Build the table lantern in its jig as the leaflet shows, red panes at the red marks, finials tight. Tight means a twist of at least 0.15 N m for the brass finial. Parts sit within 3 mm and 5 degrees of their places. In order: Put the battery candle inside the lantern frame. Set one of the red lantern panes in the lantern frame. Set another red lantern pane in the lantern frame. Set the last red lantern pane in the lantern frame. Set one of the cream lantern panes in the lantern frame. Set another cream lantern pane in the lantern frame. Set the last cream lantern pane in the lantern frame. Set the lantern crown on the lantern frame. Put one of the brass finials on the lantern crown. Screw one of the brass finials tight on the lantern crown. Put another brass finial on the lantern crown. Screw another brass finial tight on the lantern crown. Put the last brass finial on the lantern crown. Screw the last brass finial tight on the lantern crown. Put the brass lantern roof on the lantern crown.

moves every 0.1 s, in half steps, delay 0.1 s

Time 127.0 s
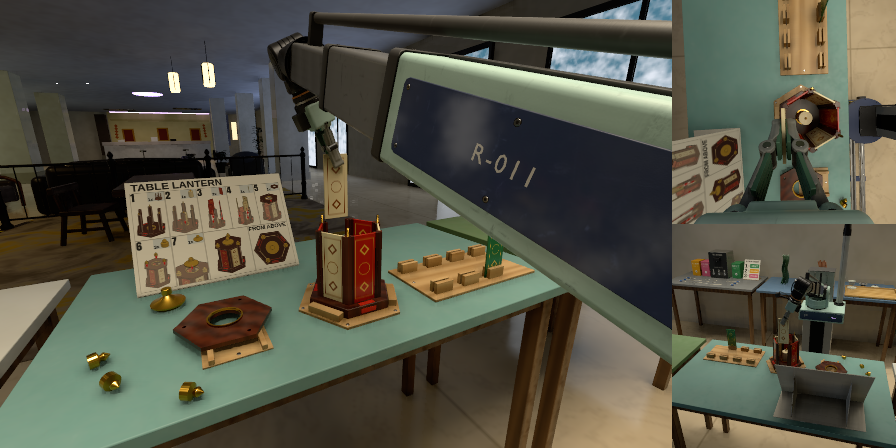C515 R500513432538591519544500410003e489469400

R500514500
R500512500
hold
hold
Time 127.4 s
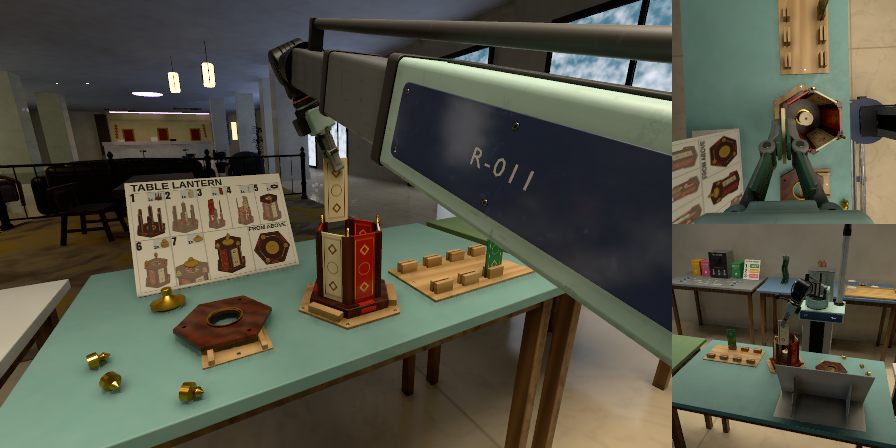C515 R500515432538591519544500410003e489471400

hold
hold
R500514500
R500532500
R500564500
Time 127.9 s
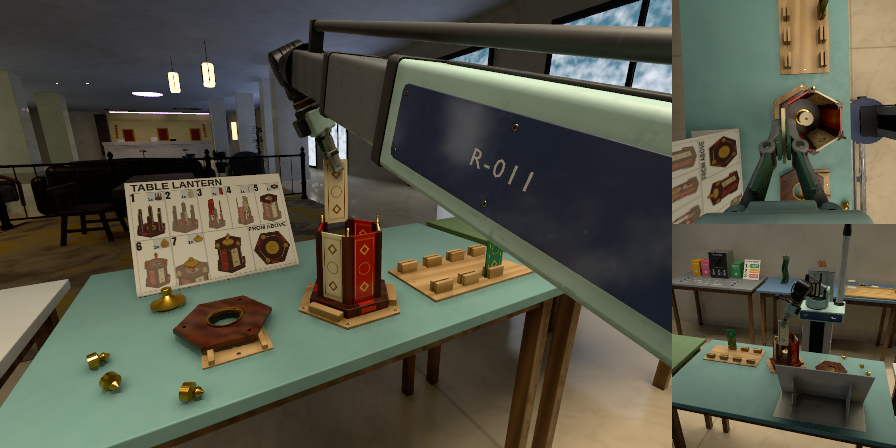C515 R500516432538591519544500410003e489472400

R500592500
R500614500
R500622500
R500614500
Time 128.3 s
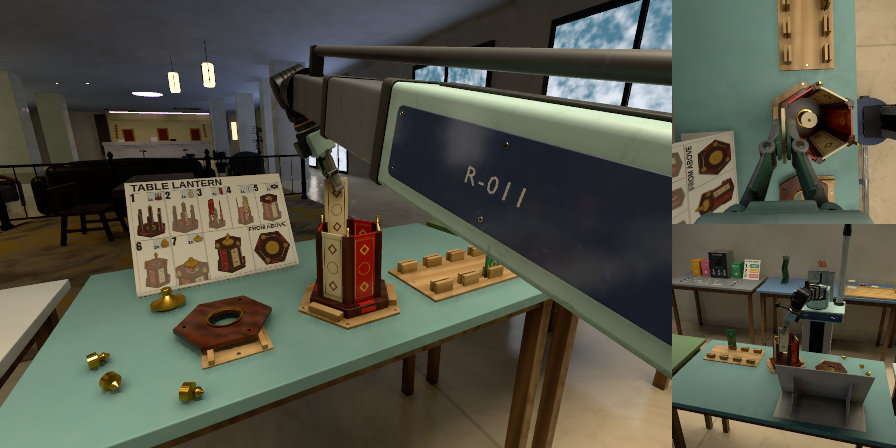C515 R500529432538591519544500410003e489483399

R500598500
R500576500
R500556500
R500538500
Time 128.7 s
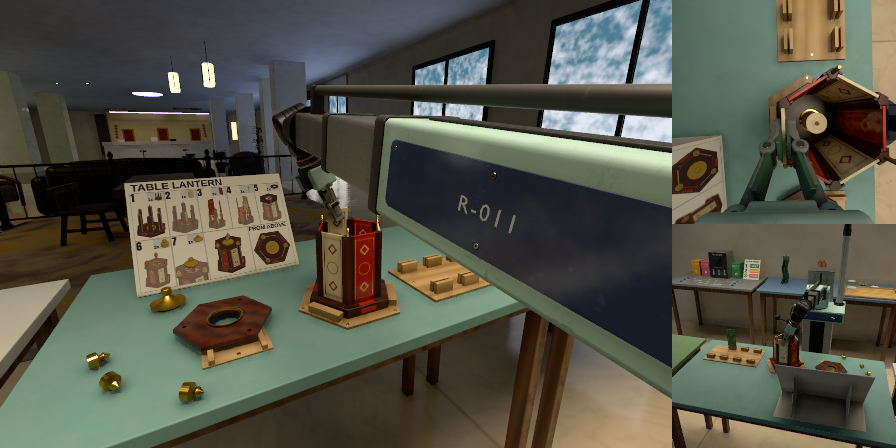C515 R500546432538591519544500410003e489498399

R500528500
hold
R500508500
hold
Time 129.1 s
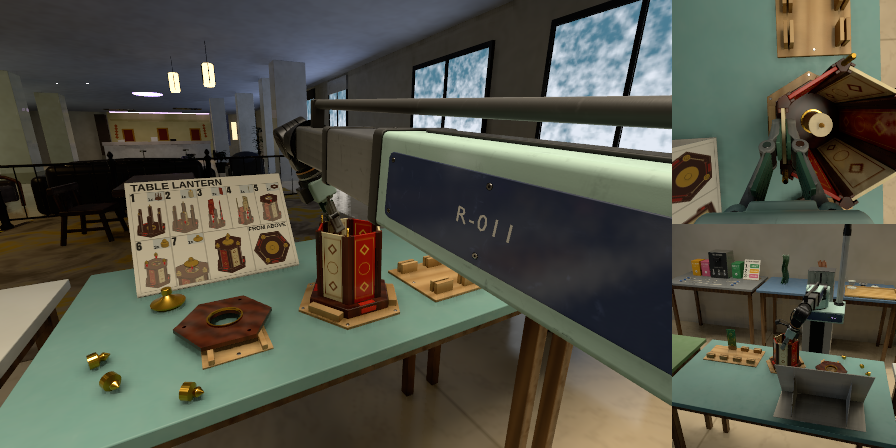C515 R500552432538591519544500410003e489503399

hold
R500500500500500500516
hold
R500498500
hold
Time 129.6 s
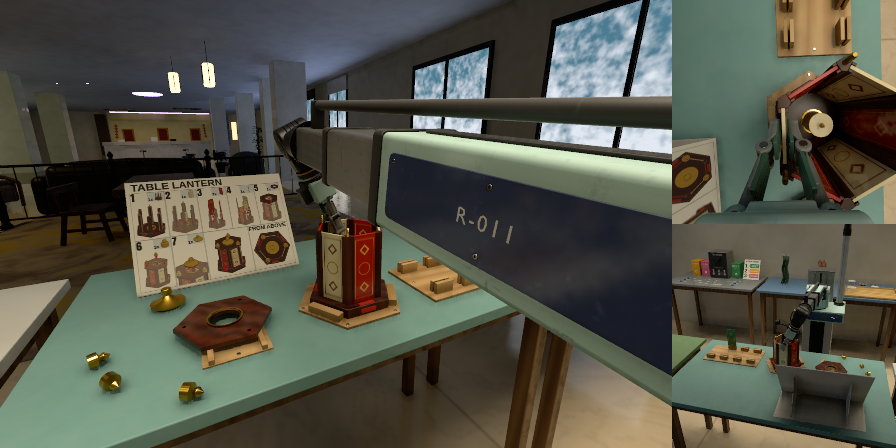C515 R500552432538591519544500410018e489503399

R498490499
R494476498
R484456488500496500540
R469436471500490500540
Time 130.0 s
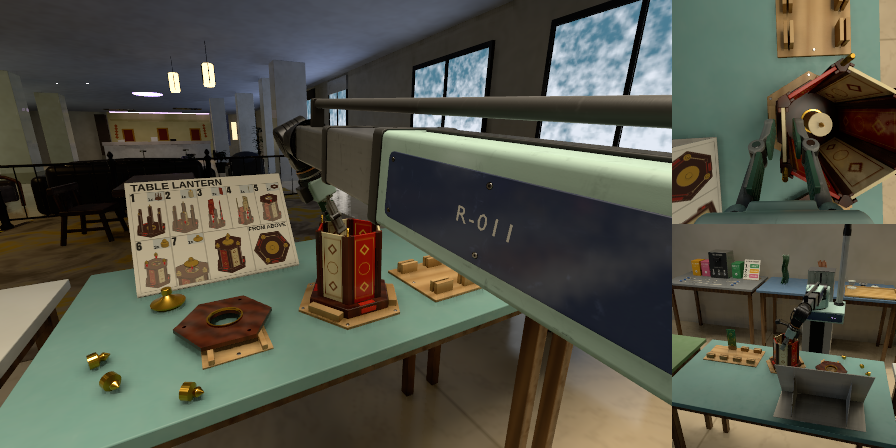C515 R500550432538591519544500410022e489502399

R452432448500480500540
R436442426500468500540
R427460411500460500526
R422476405499454502500
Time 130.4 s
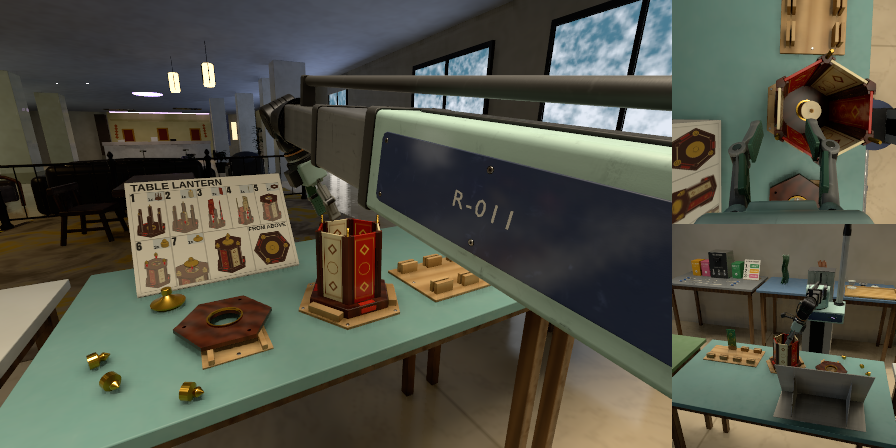C515 R493540425536591522553500415064e484493390

R422494405499452502500
R425512410499452502500
R428530412500454500500
R432546418500454500500
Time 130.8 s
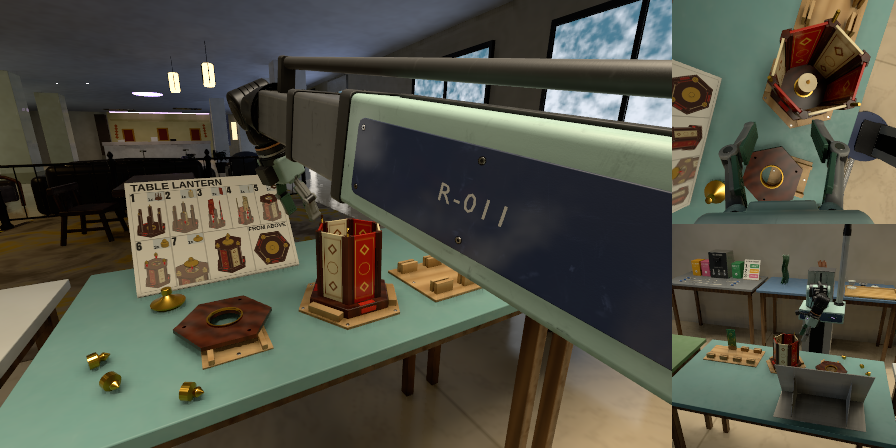C515 R480538409528591531573500432068e478491372

R435560420499452502500
R437572424497452500500
R439582425497452500500
R438588427499454502500
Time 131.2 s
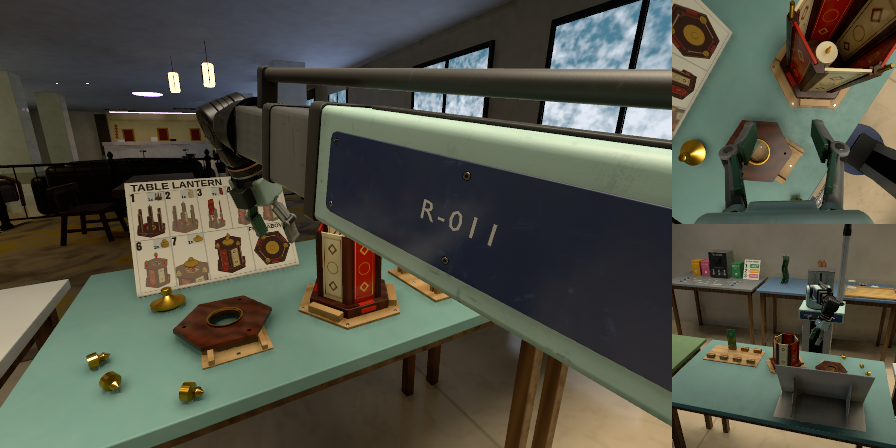C515 R469547396519591537589500454068e474499356

R442592431499456502500
R447590437499458502500
R456582452499464502500
R469568468499474502500
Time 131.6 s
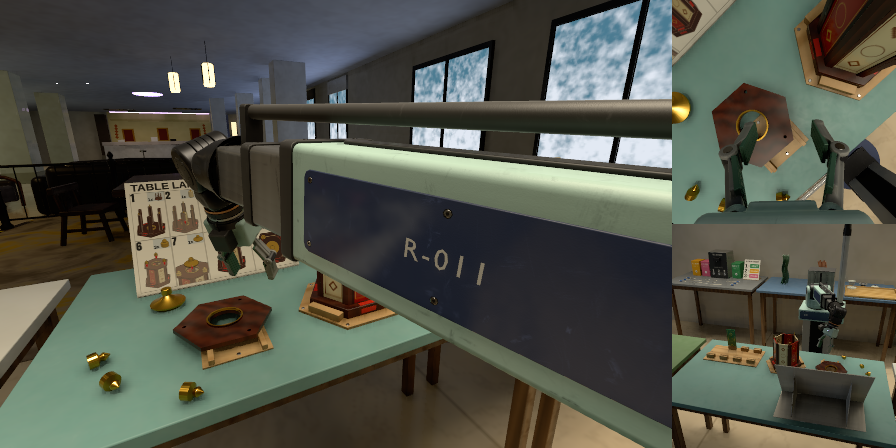C515 R460560386510591540597500475068e472512344

R481554485499484502500
R491540498
R496526505500496500500
R499514504
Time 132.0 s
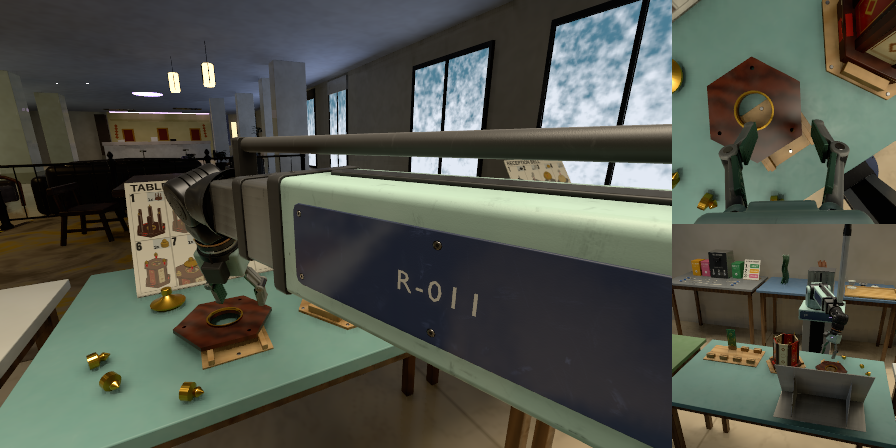C515 R455572381504591541599500490068e471520341

hold
hold
hold
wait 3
R502512507
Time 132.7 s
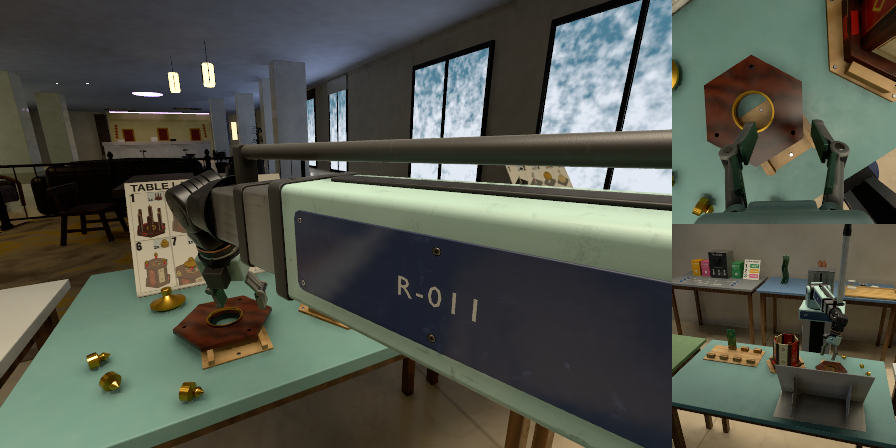C515 R455574381504591541600500491068e471521341

R506526515
R509540522
R509546522
R507546520
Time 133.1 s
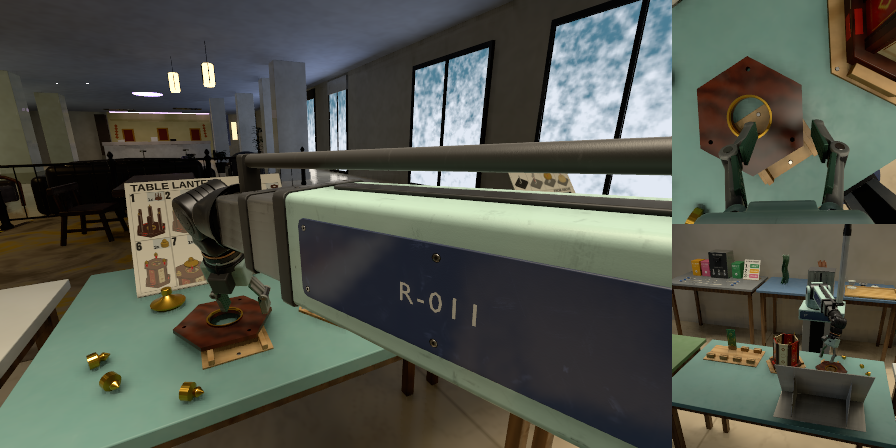C515 R456578384504591541600500491068e472524343

R504540518
R502530514
R501518508500500500476
R501508506
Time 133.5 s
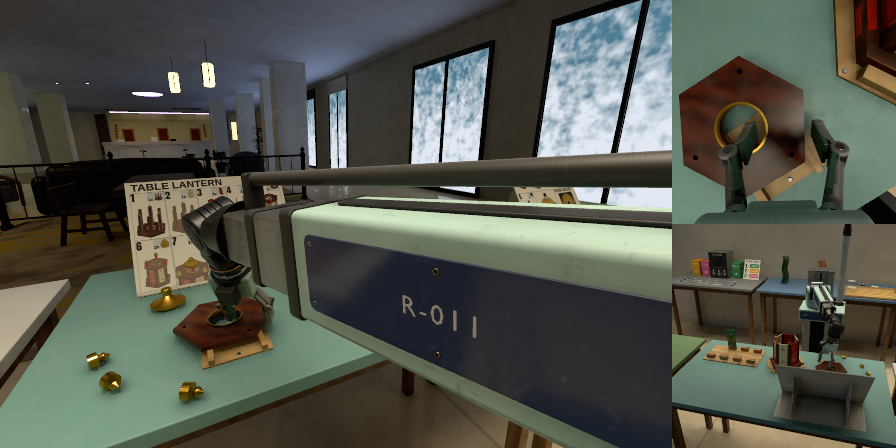C515 R457584387504591541600500491068e472530346

R500506503
hold
R500502500
hold
